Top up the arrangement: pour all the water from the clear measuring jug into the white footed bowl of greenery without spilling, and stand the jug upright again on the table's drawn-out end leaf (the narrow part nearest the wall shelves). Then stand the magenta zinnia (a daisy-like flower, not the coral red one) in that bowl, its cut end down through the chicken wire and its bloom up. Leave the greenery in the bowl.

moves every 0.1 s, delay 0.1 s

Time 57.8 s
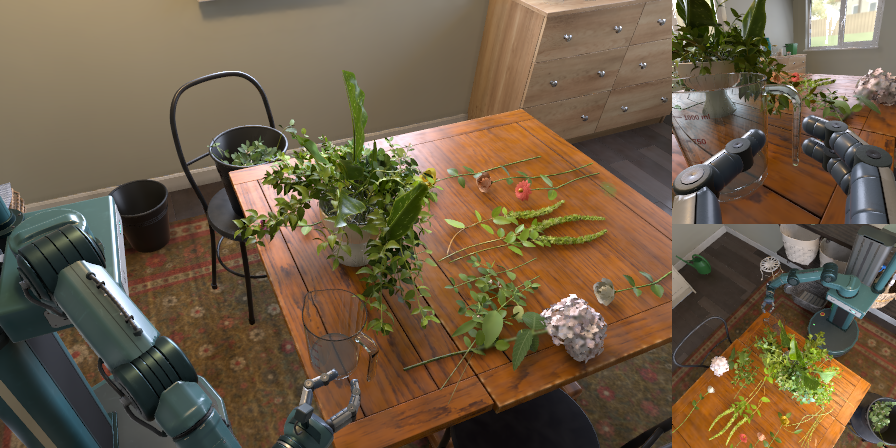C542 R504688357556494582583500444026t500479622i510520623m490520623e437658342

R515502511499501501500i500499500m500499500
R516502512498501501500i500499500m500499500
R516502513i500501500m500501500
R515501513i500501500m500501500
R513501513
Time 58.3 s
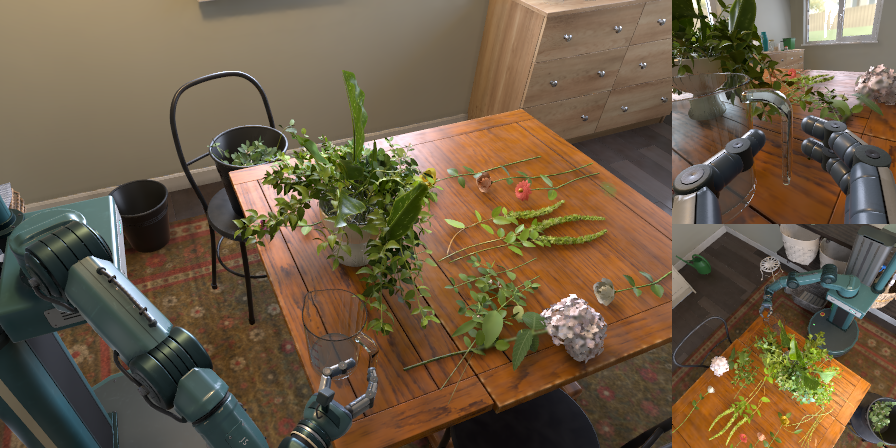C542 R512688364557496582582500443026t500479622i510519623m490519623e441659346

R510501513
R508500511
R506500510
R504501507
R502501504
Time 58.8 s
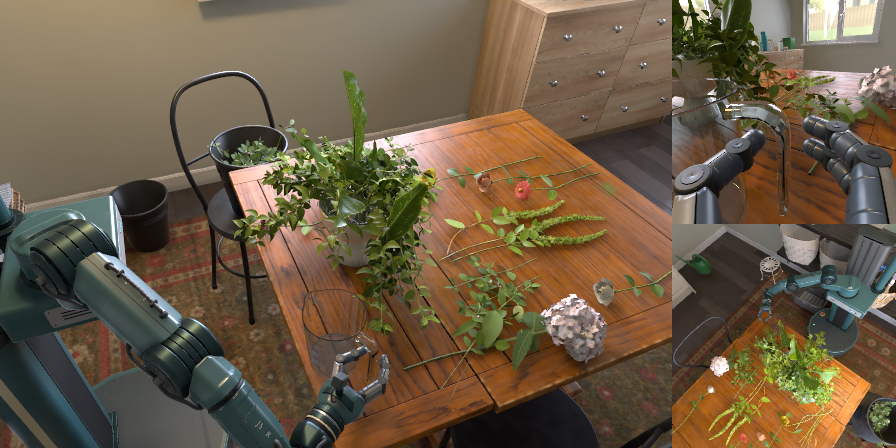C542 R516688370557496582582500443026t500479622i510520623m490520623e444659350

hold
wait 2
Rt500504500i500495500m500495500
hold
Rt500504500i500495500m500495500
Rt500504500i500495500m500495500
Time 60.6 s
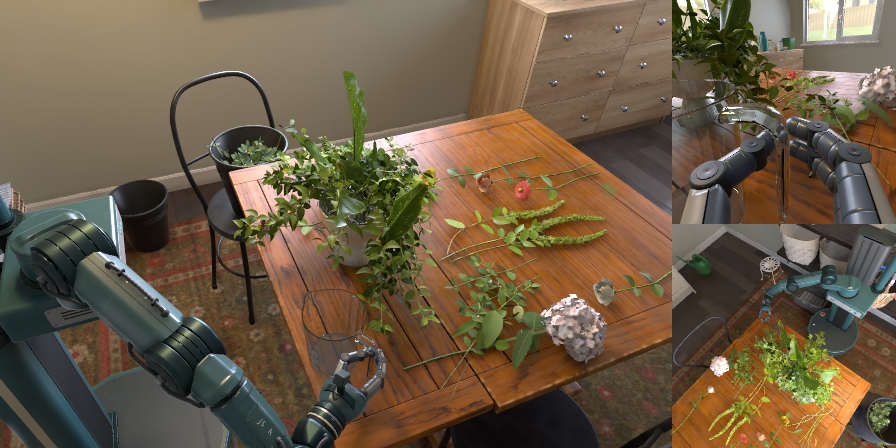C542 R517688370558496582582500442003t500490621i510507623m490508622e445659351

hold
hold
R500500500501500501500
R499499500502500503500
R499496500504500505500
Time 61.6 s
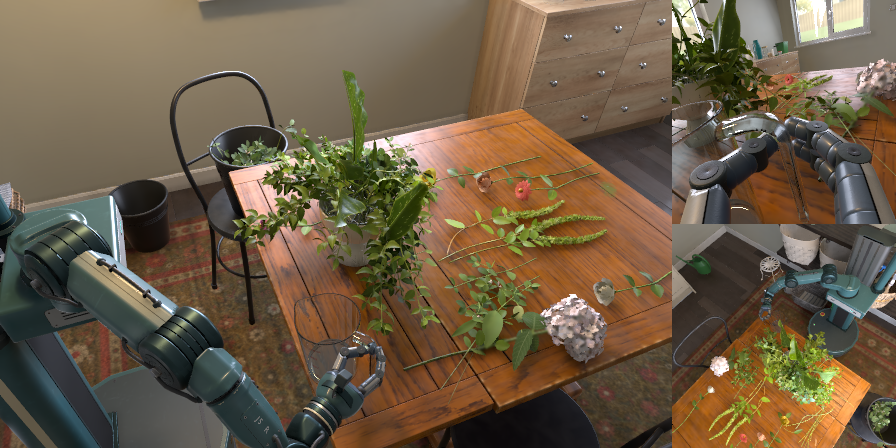C542 R516683369562495578578515439003t500491620i510507622m490510623e445649348

R489473494501514502500e487450497
R489476494501513501500
R491482495501510501500
R495490497501506501500
R498496500t500524485i500480489m500473485
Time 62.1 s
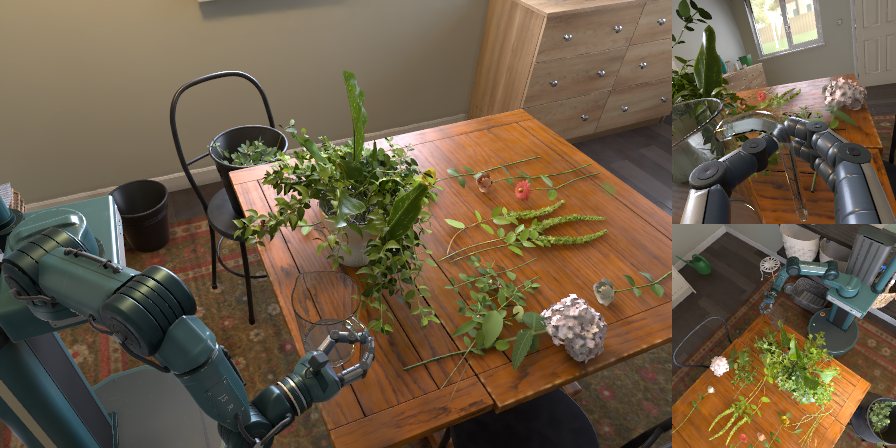C542 R512671365579495561561519423003t500491620i510507622m490510623e440626347

R499499500501501500500
hold
hold
R498494499500503501500
R497486496500506502500
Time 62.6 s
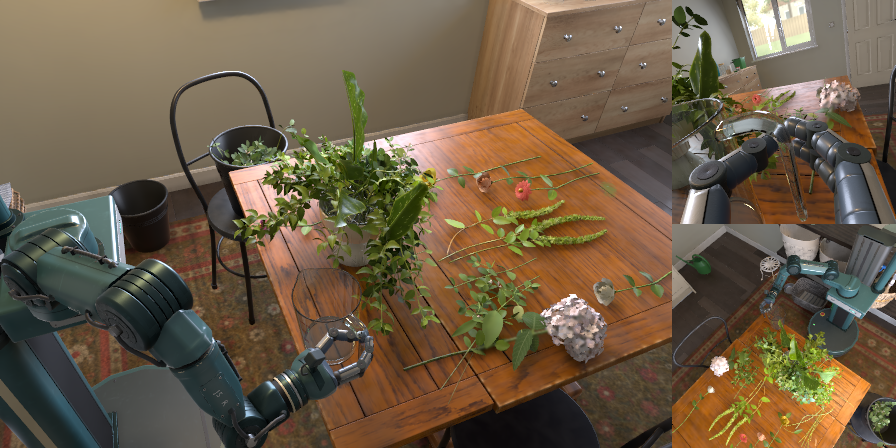C542 R512669365580494559559519422003t500491620i510507622m490510623e440625347

R496475492500511502500
R495466488500517502500
R494457487500521502500
R494452487500524502500
R495451489500525501500
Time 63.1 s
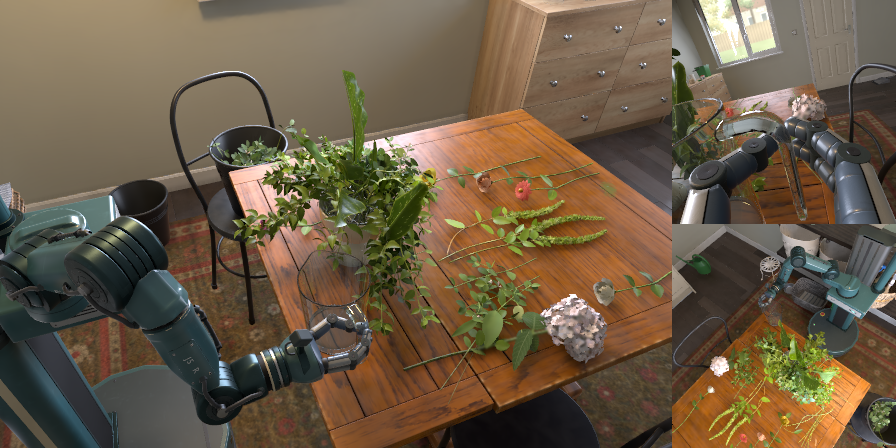C542 R510655359593498538537519409003t500491620i510507622m490510623e433607352

R497454491500526501500
R498458494501525500500
R499461497501525500500t500524486m500473484
R498466499501524500500
R497470501501523500500
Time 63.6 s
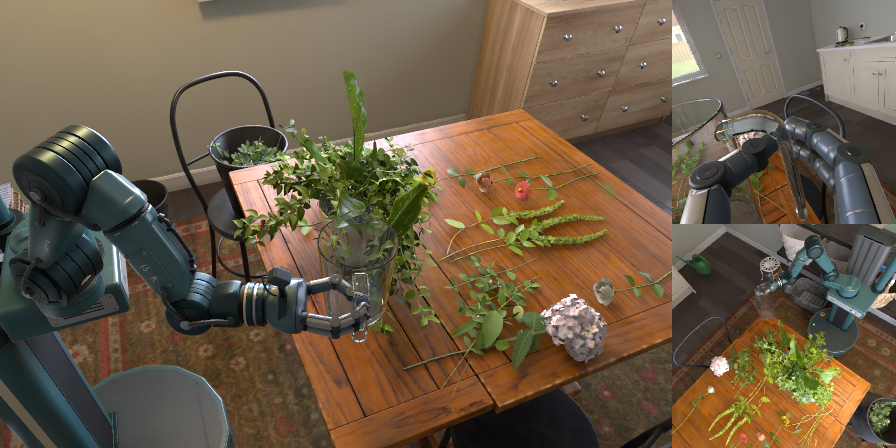C542 R509631353600499492493519402003t500491620i510507622m490510623e419587370

R496474503501522500500
R494477505501521499500e488493526
R491480507500521499500
R488482509500522500500
R483483513501523500500
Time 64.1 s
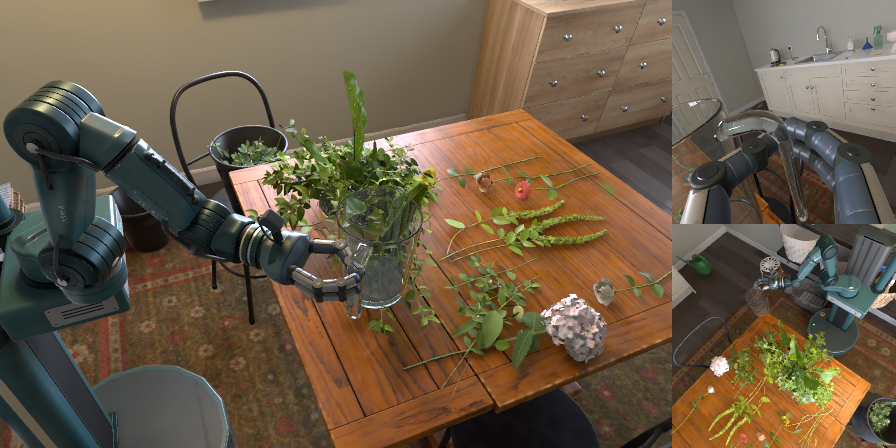C542 R505618354589499454455519413003t500491620i510507622m490510623e412581385

R479485518501523499500
R473486525499523500500
R469486530498523502500
R467487537497521505500m500472483
R467489543495518507500
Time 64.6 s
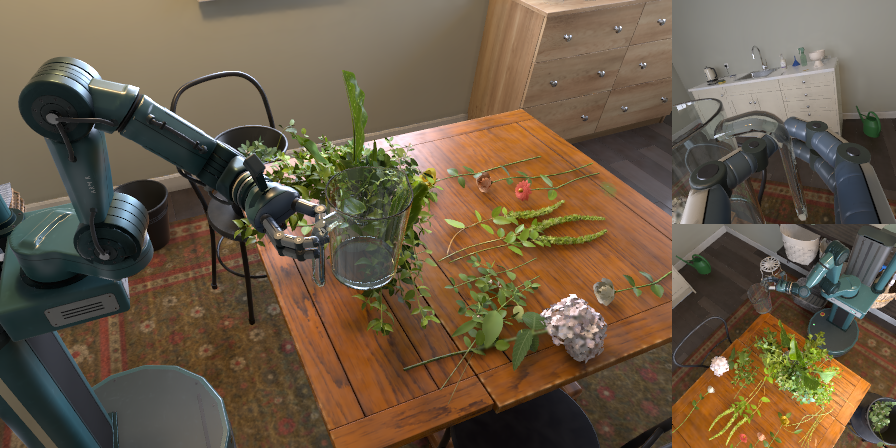C542 R493610364564499423424517437003t500491620i510507622m490510623e408580400

R469492548494514509500
R471494550493511511500
R474497551493507511500e501500522
R476499552494503511500
R477502552494500510500
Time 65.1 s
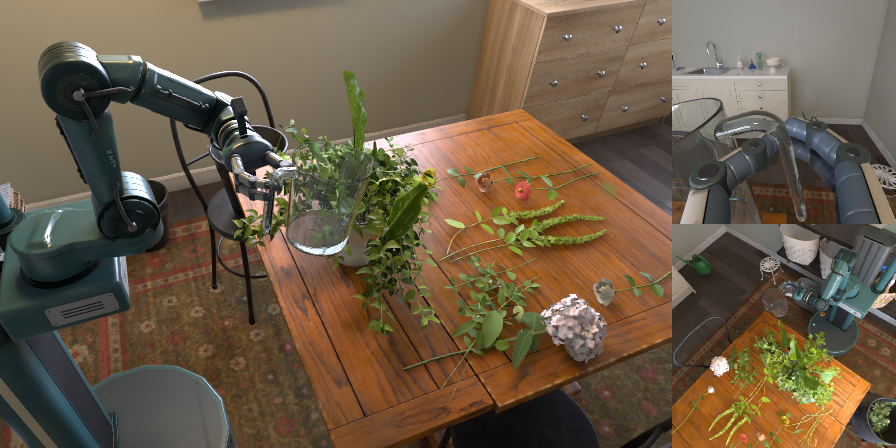C542 R476606388545499411411495455003t500491620i510507622m490510623e407580413

R477504552494498509500
R479506552495496509500
R481508551495495508500
R484508549495494508500
R489507547494494510500
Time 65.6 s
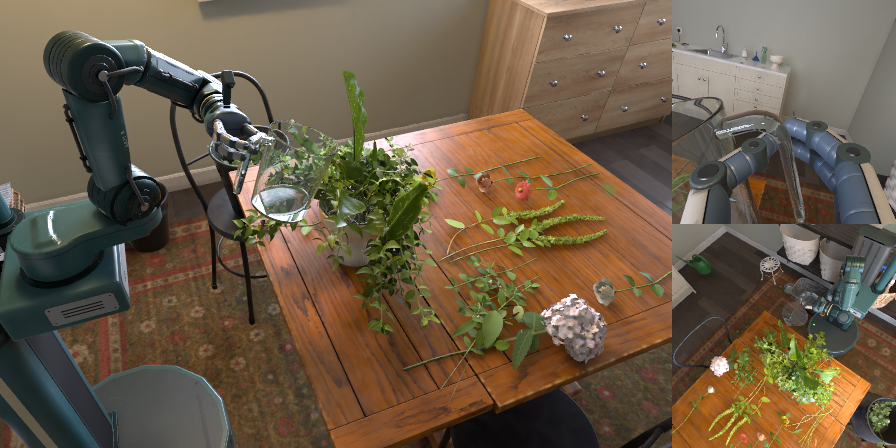C542 R464609416549499413416474453003t500491621i510507623m490510623e406580427

R497505542492496512500
R505504537491498513500
R512502532490498515500
R515501529489499516500
R514500525490499515500
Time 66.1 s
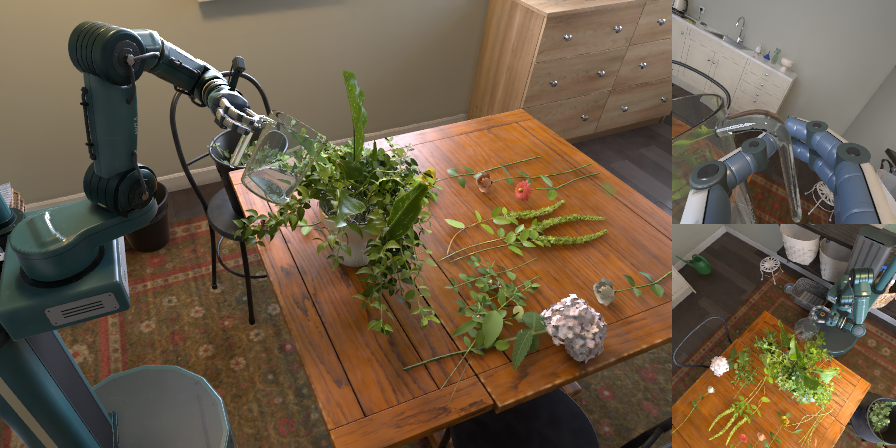C542 R464611438555498417428448453003t500491621i510507623m490509623e408582443

R512500521491499513500
R509499514494499509500
R505500508496500505500
R502500503498500502500
hold
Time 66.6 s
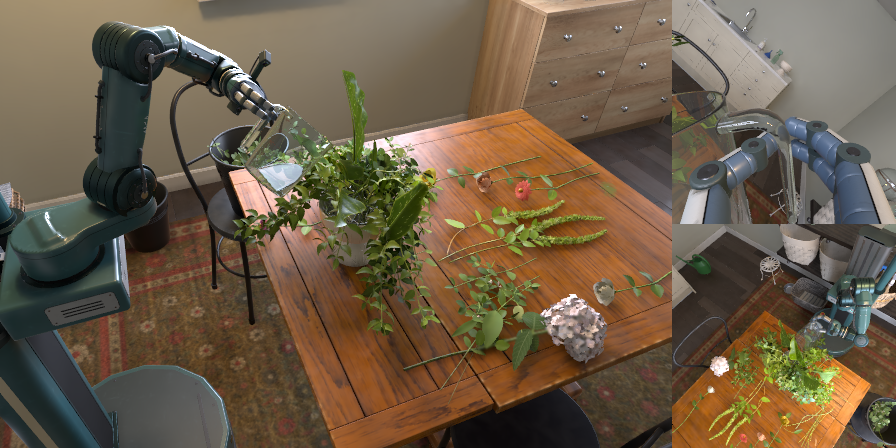C542 R470611448556498417442428462002t500491621i510507623m490509623e413586451

hold
hold
hold
hold
R499500496
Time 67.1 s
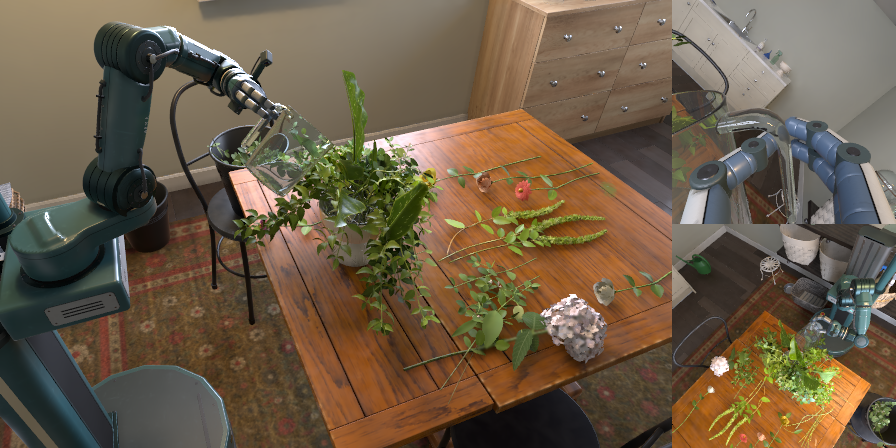C542 R471611449556498417442428463002t500491621i510507623m490509623e413586452

hold
hold
hold
R500500499499500501500
R501500500498500502500
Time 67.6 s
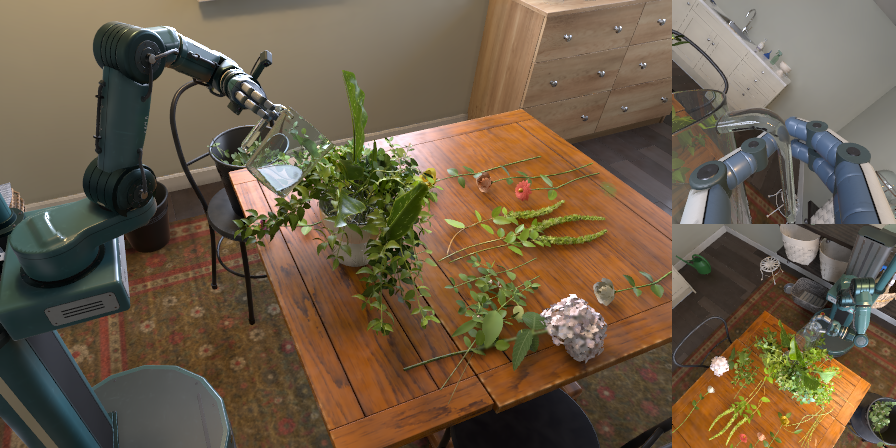C542 R470611448556498417442428463002t500491621i510507623m490508623e413586451

R503499501497500504500
R505498502496500506500
R507498503495500508500
R508497504494500509500
R508497504494499509500
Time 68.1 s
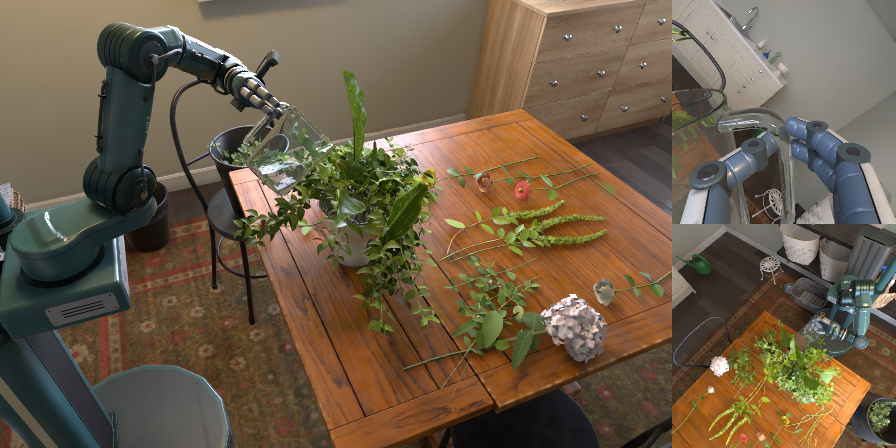C542 R473610450556497417449420468002t500491621i510507623m490508623e414587452

R507498504494499508500
R506498503495500507500
R505498503496500506500
R505499502496500506500
R505499502496499505500
